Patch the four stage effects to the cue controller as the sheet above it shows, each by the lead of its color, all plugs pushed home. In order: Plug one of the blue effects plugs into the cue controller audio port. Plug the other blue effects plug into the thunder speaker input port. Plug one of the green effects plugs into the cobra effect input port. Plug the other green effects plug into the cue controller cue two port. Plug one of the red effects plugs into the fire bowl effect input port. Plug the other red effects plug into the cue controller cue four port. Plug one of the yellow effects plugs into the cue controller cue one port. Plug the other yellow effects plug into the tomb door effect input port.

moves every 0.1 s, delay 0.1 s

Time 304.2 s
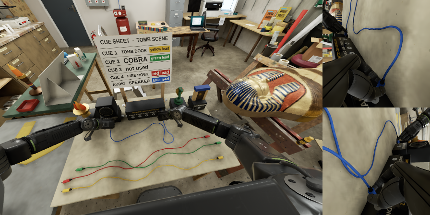C550 R503661361496584554401506484003t513527605i513549606m506537554r491536548l481535544e579601294 L415661346476582551403481484004t513473604i513451606m506463554r491464548l482466544e385577264

hold
R500500500t501512496i502487495m500500501r500500501 L501499500t501488496i502513495m500500501
R500500501t502518494i504482493 L501499501t501482493i503519492
R500500503i504482492m500501499r500500499l501500499 L501499503m500500499r500500499l500499499
R500499505i501482492 L500499505t501482493
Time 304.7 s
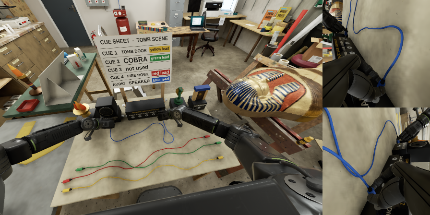C550 R503661361496584555401506484002t514528604i521548606m506537555r491536549l481535544e579601295 L415661347476582551403481484002t514472604i519452606m506463555r491464548l482466544e385577264

R499499506t501523491i493480490 L501499506t501478491i496522489
R499499507t504520492i492483491r500501499 L500499507t501474489i495525487m500499499
R499499510t506523490i496478488 L500499509t502471486i497529483
R499501512t511526488i501476487 L499500511t504469484i503532481
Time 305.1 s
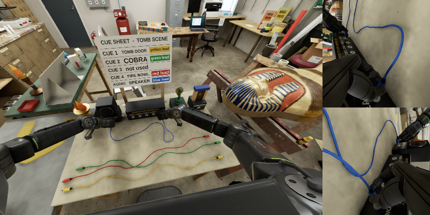C550 R502661364496584554401506484000t508530604i517546605m506538553r491536547l482535543e578601297 L415661349476582551403481484002t513472604i516452606m506462553r492464548l481465543e386578266

R499500512t512529485i503473484 L498501510t506466481i506534478
R500500513t513533481i505472482 L499501510500501500500t506465480i507535477r500499499
R500501515501499500500t513537478i506470480 L498501512
R500502514 L497502513500502500500
